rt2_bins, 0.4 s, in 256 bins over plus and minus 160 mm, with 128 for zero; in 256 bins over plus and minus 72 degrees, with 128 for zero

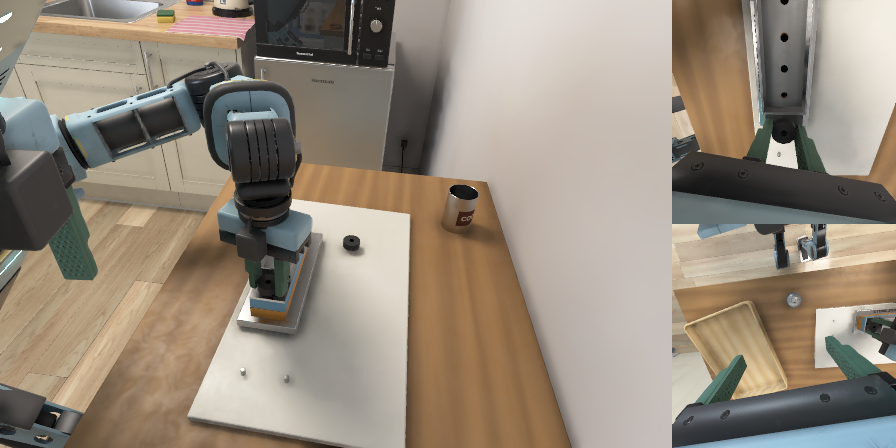R 398 -167 318, 0 0 -100, 0 100 0, 110. L 493 112 89, 0 0 -100, 93 -36 0, 30. Base. Camera 568 -329 529, 3 80 -60, 100 0 5

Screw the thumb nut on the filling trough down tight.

0 128 128 128 128 128 128 0 128 128 127 128 128 104 162 128 128 128
